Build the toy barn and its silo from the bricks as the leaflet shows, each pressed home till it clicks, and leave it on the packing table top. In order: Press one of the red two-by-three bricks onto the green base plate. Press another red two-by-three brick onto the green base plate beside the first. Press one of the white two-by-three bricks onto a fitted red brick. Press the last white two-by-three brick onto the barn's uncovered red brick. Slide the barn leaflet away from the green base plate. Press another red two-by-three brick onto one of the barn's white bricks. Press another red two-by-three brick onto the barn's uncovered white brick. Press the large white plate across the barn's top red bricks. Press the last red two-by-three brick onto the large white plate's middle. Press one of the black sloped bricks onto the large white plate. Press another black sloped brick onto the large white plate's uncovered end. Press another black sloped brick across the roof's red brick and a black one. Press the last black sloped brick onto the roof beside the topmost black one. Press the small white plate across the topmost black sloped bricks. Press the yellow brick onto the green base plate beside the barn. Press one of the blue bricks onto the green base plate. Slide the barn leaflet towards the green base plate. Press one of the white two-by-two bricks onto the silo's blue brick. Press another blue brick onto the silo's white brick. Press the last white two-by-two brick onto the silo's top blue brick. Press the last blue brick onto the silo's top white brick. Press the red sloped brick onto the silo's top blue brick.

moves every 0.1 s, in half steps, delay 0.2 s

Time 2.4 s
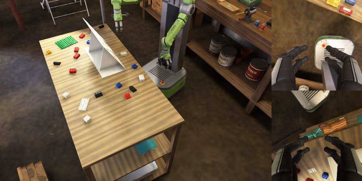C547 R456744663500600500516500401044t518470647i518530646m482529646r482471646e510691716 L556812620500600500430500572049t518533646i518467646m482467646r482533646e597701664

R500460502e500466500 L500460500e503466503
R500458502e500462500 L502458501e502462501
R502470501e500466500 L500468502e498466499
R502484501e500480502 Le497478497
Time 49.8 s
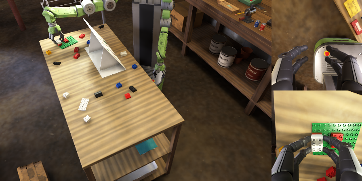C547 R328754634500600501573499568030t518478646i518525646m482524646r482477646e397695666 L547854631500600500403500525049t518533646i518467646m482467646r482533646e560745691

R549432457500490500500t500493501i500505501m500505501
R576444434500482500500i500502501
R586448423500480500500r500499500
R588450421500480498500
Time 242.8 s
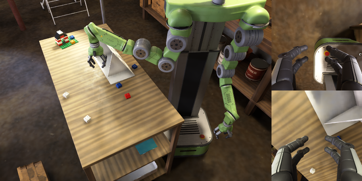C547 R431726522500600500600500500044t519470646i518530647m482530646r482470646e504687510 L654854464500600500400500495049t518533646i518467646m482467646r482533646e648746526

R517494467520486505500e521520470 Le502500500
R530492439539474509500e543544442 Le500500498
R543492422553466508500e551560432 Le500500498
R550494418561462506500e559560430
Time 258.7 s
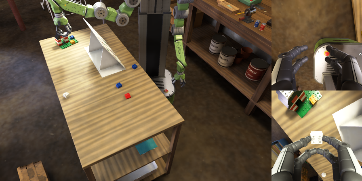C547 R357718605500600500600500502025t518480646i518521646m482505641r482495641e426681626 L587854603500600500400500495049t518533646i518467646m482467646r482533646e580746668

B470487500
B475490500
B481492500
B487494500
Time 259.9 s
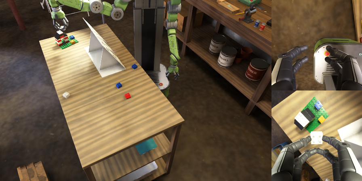C547 R348718623500600500600500502025t518480646i518521646m482505641r482495641e418681643 L578854622500600500400500495049t518533646i518467646m482467646r482533646e572746684

R502542584498564500500e510538539
R500548593500574500500e512534542
R499558595500574500500e510538541 Le500502502
R498564585500568500500e509540537 Le500498500
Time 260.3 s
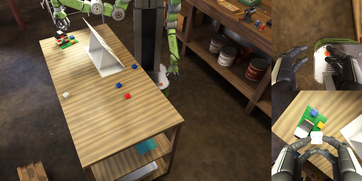C547 R348727640500600500591500457025t518480646i518521646m482505641r482495641e420688651 L578854622500600500400500495049t518533646i518467646m482467646r482533646e572747685

R500570560500548500500e509548527 Le500496498
R500574535500528500500e506554515 Le499498496
R502572516502514500500e508548506
R503562503e506542501 Le500502502
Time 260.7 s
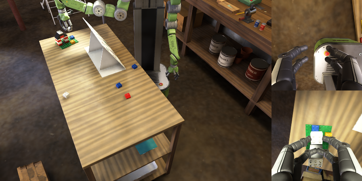C547 R347742654500600499569499427025t518480646i518521646m482505641r482495641e421699657 L578854623500600500400500495049t518533646i518467646m482467646r482533646e572746684

R502536500500500502500e506524499
Re504508499
hold
hold
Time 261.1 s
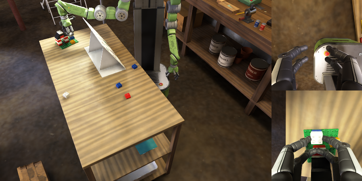C547 R347751654500600500567500426025t518480646i518521646m482505641r482495641e423704658 L578854622500600500400500495049t518533646i518467646m482467646r482533646e572747685

hold
hold
R502498500
R501498498
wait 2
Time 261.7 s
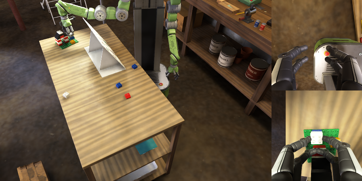C547 R347751654500600500567500426025t518480646i518521646m482505641r482495641e423704657 L578854622500600500400500495049t518533646i518467646m482467646r482533646e572747685

hold
R502502501
R502504501
R502504501
R502506500
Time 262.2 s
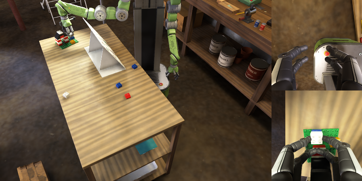C547 R347751654500600500567500426025t518480646i518521646m482505641r482495641e423705657 L578854622500600500400500495049t518533646i518467646m482467646r482533646e572747685

R502510500
R502512501
R502522501
R502532500
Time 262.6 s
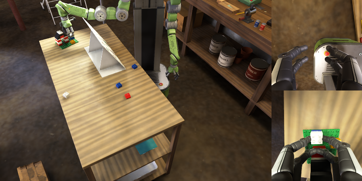C547 R347753654500600500567500426024t518480646i518521646m482505641r482495641e423706657 L578854622500600500400500495049t518533646i518467646m482467646r482533646e572747685

R502528500
R504524499
R502516500
R502506500
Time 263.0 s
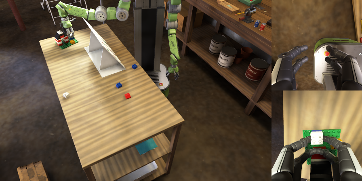C547 R347754654499600500567501426024t518480645i518521645m482505641r482495641e422706657 L578854623500600500400500495049t518533646i518467646m482467646r482533646e572747685

R504504499
hold
hold
R502502501t500522490i500468485m500482490r500518490
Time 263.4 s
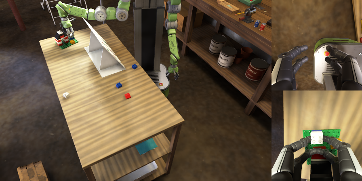C547 R347753654500600500567500426024t519480645i518521646m482505641r482495641e423706657 L578854623500600500400500495049t518533646i518467646m482467646r482533646e572747685

R502500501t500508497i500488496m500494497r500507497
Rt500499500i500500501m500501500r500499500
Rt500499500i500501500
Rt500499500i500501500m500501500r500499500
R504494499t500498500i500501500m500502500r500498500
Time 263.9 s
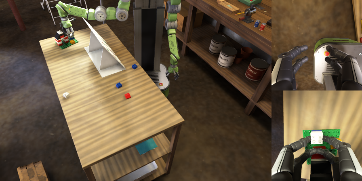C547 R347753654500600500567500426029t518478646i518523646m482507641r482493641e423706657 L578854622500600500400500495049t518533646i518467646m482467646r482533646e572747685

R514466497t500494500i500505500m500508501r500492501
R526438489t500490500i500509500m500517503r500483503
R551436463t500492500i500506500m500518504r500482504
R568448432t500498501m500514504r500486504
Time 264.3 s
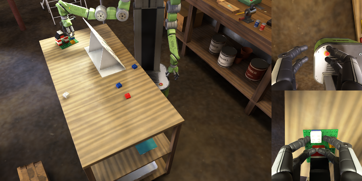C547 R351745652499600500567500426043t518470646i518529646m482518643r482482643e425703657 L578854622500600500400500495049t518533646i518467646m482467646r482533646e572747685

R559456405m500508502r500492502
R542464387m500505501r500496501
R530470379r500497500
R526472380
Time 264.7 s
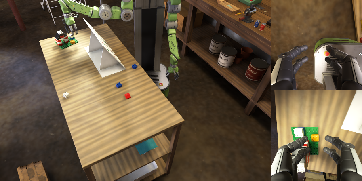C547 R362737634499600500567501426044t518470647i518530646m482528646r482472646e433699650 L578854622500600500400500495049t518533646i518467646m482467646r482533646e572747685

R531472381500502498500
R539474383e505478452
R553480390e518482456
R567486395e528494462
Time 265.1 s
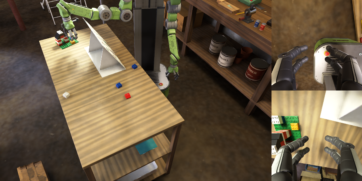C547 R369731604500600501566501425044t518470647i518530646m482530646r482470646e433695639 L578854622500600500400500495049t518533646i518467646m482467646r482533646e572746684

R576496399e530506462
R577500401e527508460
R572504398e524502457
R567504397e519492452
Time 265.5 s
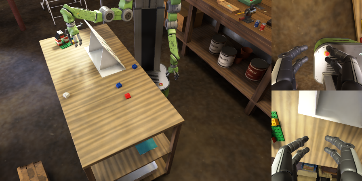C547 R385730581500600501566501425044t518470647i518530646m482530646r482470646e439695630 L578854622500600500400500495049t518533646i518467646m482467646r482533646e572746684

R565506394498502500500e516488449
R564506392e513494443
R564506392e512496439
R562506392e511488437
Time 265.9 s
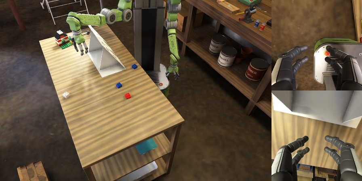C547 R398732560500600501566501425044t518470647i518530646m482530646r482470646e443692618 L578854622500600500400500495049t518533646i518467646m482467646r482533646e572746684

R560504393
R562504392
R565506396
R570506400
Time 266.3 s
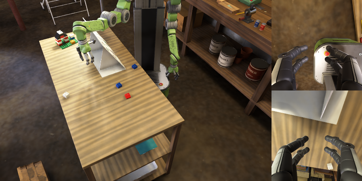C547 R411734536500600502566501425044t518470647i518530646m482530646r482470646e446689602 L578854622500600500400500495049t518533646i518467646m482467646r482533646e572746685

R586502423
R602502452
R614510486496502499500
R618520512e561542522
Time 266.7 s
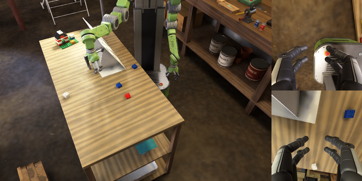C547 R433735518500600501565501424044t518470647i518530646m482530646r482470646e453688591 L578854622500600500400500495049t518533646i518467646m482467646r482533646e572746685

R618532527e559546531
R617538531e558550533
R612542538e554552536
R608540546e549548541
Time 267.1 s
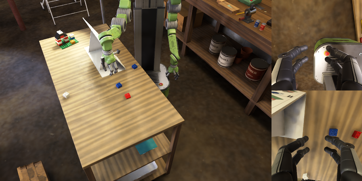C547 R456742523500600499565500424044t518470647i518530646m482530646r482470646e467699597 L578854623500600500400500495049t518533646i518467646m482467646r482533646e572746684

R598526563e542540554
R583508578e535526568 Le501498496
R567502597e525510586 Le500502498
R555506606502502500500e517502597 Le500506500
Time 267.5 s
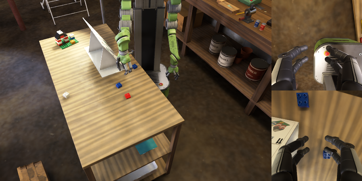C547 R480748539500600499565499424044t518470647i518530646m482530646r482470646e476708610 L578854623500600500400500495049t518533646i518467646m482467646r482533646e572746684

R539512591
R526520566
R512516534
hold
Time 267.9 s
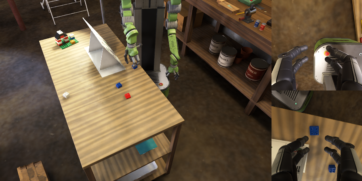C547 R488751556500600499564499423044t518470647i518530646m482530646r482470646e479711629 L578854623500600500400500495049t518533646i518467646m482467646r482533646e572746685

R498502500
hold
R499502502
R498514499
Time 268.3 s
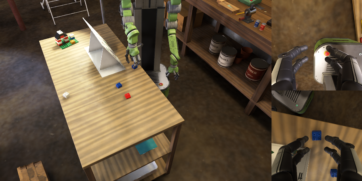C547 R488751556500600500564500423044t518470647i518530646m482530646r482470646e479711630 L578854622500600500400500495049t518533646i518467646m482467646r482533646e572746684

R495530495
R495536495
R498534499
R500520502
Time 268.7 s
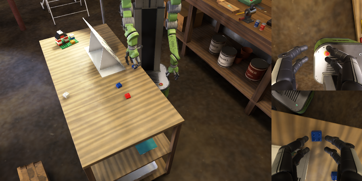C547 R487758555500600500564500423044t518470647i518530646m482530646r482470646e479714629 L578854622500600500400500495049t518533646i518467646m482467646r482533646e572746684

hold
hold
hold
hold
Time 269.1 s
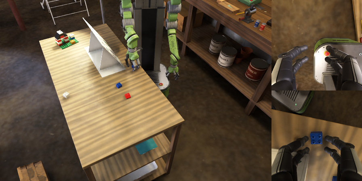C547 R487760555500600500564500423044t518470647i518530646m482530646r482470646e479716629 L578854622500600500400500495049t518533646i518467646m482467646r482533646e572746684

hold
R499498502
hold
R499500502
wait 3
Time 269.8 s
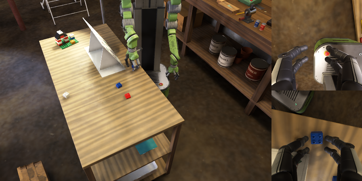C547 R487760555500600500564500423044t519470647i518530646m482530646r482470646e479716630 L578854622500600500400500495049t518533646i518467646m482467646r482533646e572746684

R500498502
R502496501
hold
R500498502500502500500
hold
R499498502500500500500
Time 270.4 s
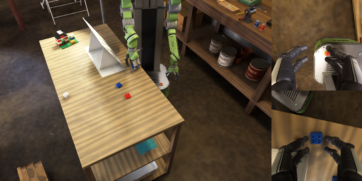C547 R487760555500600500564500423044t518470647i518530646m482530646r482470646e479716629 L578854622500600500400500495049t518533646i518467646m482467646r482533646e572746684

hold
Rt500503500i500498500m500498500r500502500
Rt500509500i500492500m500492500r500508500
Rt500512500i500488500m500489500r500511500
Rt500512499i500488500m500489500r500511500
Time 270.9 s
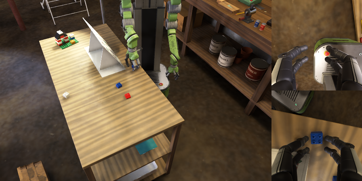C547 R487759555500600500564500423039t519473647i518528646m482528646r482472646e479716629 L578854622500600500400500495049t518533646i518467646m482467646r482533646e572746684

Rt500503499i500493500m500491500r500510500
Rt500511496i500485495m500488496r500512496
Rt500521490i500470485m500476487r500524487
Rt500530485i500460477m500468480r500531480
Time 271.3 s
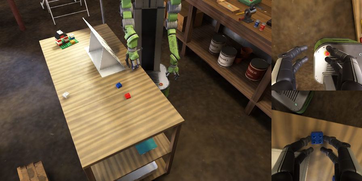C547 R487759555500600500564500423026t519480647i518522647m482512644r482488644e479716629 L578854622500600500400500495049t518533646i518467646m482467646r482533646e572746684

R500494500t500529485m500477485r500523485
R494468491t500531484i500459477m500478487r500522487
R484442477t500531485m500478488r500522488
R461448444
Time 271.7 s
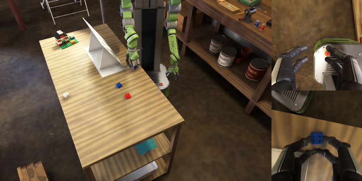C547 R487757554500600500564500423025t519481646i518521646m482505640r482495640e479714628 L578854622500600500400500495049t518533646i518467646m482467646r482533646e572746684

R439466412
R428476398
R422478400
R409476415498498500500
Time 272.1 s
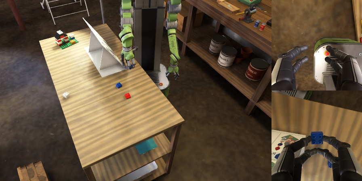C547 R473748535500600501564501423024t519481646i518522646m482505641r482495641e475705611 L578854622500600500400500495049t518533646i518467646m482467646r482533646e572746684

R397474435
R387468451
R382460463
R382456471
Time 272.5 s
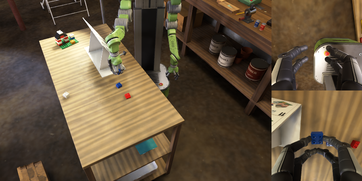C547 R450741521500600501564501424024t519481646i518522646m482505641r482495641e465695596 L578854622500600500400500495049t518533646i518467646m482467646r482533646e572746685

R384454481
R390454506e445450493 Le500502498
R400460537e450470516
R416476576e465502550 Le501500498
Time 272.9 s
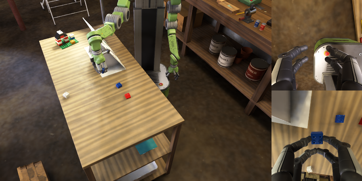C547 R425732519500600500565500424024t519481646i518522646m482505641r482495641e452683590 L578854622500600500400500495049t518533646i518467646m482467646r482533646e572746685

R431494603e479522573 Le500502498
R440504616500498500500
R442504615
R440506616
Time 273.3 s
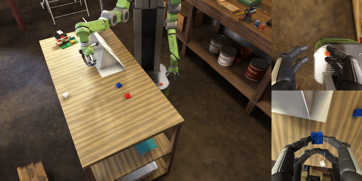C547 R410731541500600499565499424024t519481646i518522646m482505641r482495641e446686605 L578854622500600500400500495049t518533646i518467646m482467646r482533646e572746685

R440506616
R442506615
R442506615e490520560
R442504615e489528554 Le499506504
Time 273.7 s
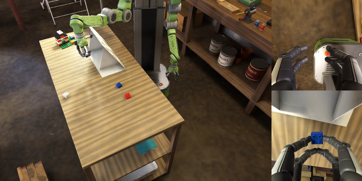C547 R398732563500600499565499424024t519481646i518522646m482505641r482495641e444690621 L578854622500600500400500495049t518533646i518467646m482467646r482533646e572746685

R442504615502498501500e488520552
R440504616e488516550 Le500498498
R440506618e484514545
R442506615e482510544 Le500498500
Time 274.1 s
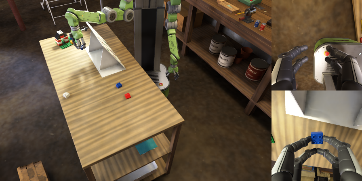C547 R384733588500600499566499425024t519481646i518522646m482505641r482495641e442695633 L578854622500600500400500495049t518533646i518467646m482467646r482533646e572747685

R442506615
R442504615
R442504617
R444504617
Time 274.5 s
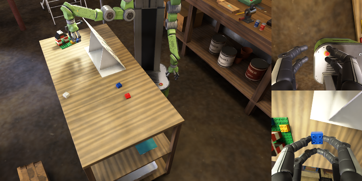C547 R371734613500600499566499425024t519481646i518522646m482505641r482495641e438697643 L578854622500600500400500495049t518533646i518467646m482467646r482533646e572747685

R446504616
R448508616502498501500
R449514611
R443524594e459496533
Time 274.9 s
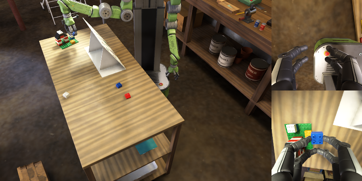C547 R359736638500600499566499425024t519481646i518522646m482505641r482495641e431696652 L578854622500600500400500495049t518533646i518467646m482467646r482533646e572747685

R440534572
R460542539500500502500
R484540512
R500522500
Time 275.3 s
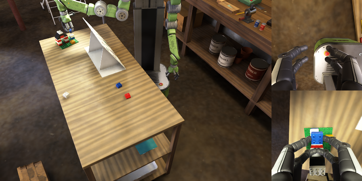C547 R347745655501600499567499426024t519481646i518522646m482505641r482495641e422696658 L578854623500600500400500495049t518533646i518467646m482467646r482533646e572747685

R503506497
hold
hold
hold
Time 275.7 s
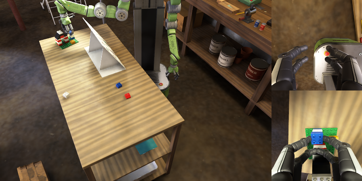C547 R347747654500600500567500426024t519481646i518522646m482505641r482495641e423699658 L578854622500600500400500495049t518533646i518467646m482467646r482533646e572747685

hold
hold
R504496499
hold
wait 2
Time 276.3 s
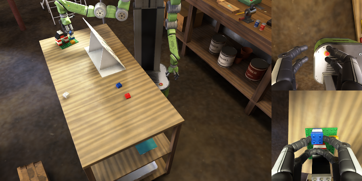C547 R347746654500600500567500426024t519481646i518522646m482505641r482495641e423699657 L578854622500600500400500495049t518533646i518467646m482467646r482533646e572747685

R502502501501500498500
R502504501501502498500
R502504501
R502506500
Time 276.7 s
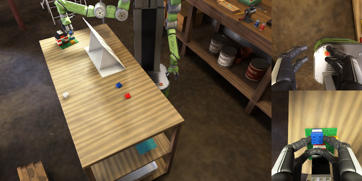C547 R347747654501600500566500425024t519481646i518522646m482505641r482495641e422699657 L578854622500600500400500495049t518533646i518467646m482467646r482533646e572747685

R502508500
R502512500
R502522501
R502530500
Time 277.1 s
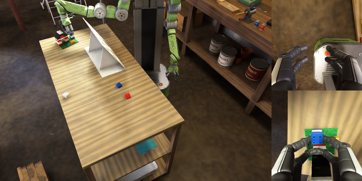C547 R347748654500600501566500425024t518481646i518522646m482505641r482495641e422700657 L578854623500600500400500495049t518533646i518467646m482467646r482533646e572747685

R502528500
R502524500
R502516500
R502506500500500498500
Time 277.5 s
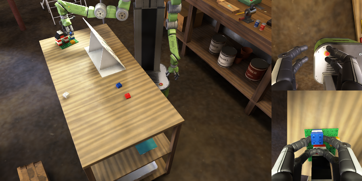C547 R347749654500600501566501425024t519481646i518522646m482505641r482495641e422700657 L578854623500600500400500495049t518533646i518467646m482467646r482533646e572747685

R502504500
hold
hold
R502502500t500516494i500477492m500488494r500512494
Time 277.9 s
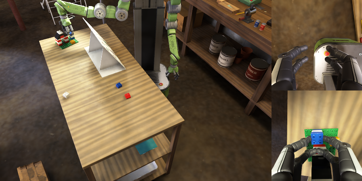C547 R347749654501600501566500425025t519481646i518522646m482505641r482495641e422700657 L578854622500600500400500495049t518533646i518467646m482467646r482533646e572747685

R502500500t500501500i500499500m500499500r500501500
Rt500499500i500501500m500501500r500499500
R502500501t500499500i500501500m500501500r500499500
Rt500498499i500501499m500501499r500499499
R502494500t500498500i500502500m500502500r500498500
R502470500500498500500t500491500i500508500m500515503r500485503
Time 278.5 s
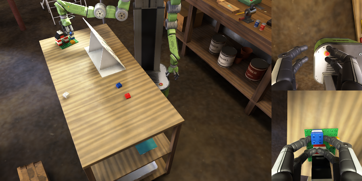C547 R347749654501600501566500425030t519478646i518525646m482507642r482492642e422700657 L578854622500600500400500495049t518533646i518467646m482467646r482533646e572747685

R501442498500496500500t500491500i500509500m500519504r500482504
R497424486498486500500t500494500i500505500m500518504r500483504
R489414474499474502500i500501500m500511502r500489502
R482410461499460502500i500498500m500506501e473442484
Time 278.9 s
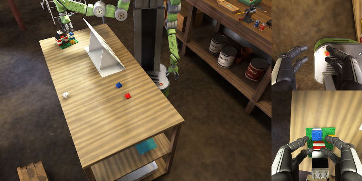C547 R346736652501600500572500430046t519470646i518532646m482525646r482475646e421693657 L578854623500600500400500495049t518533646i518467646m482467646r482533646e572747685

R478412452499452502500e468448479
R478426454499454502500r500498500e472454480 Le501498498
R483444465499464504500e478466485
R493468481499480502500
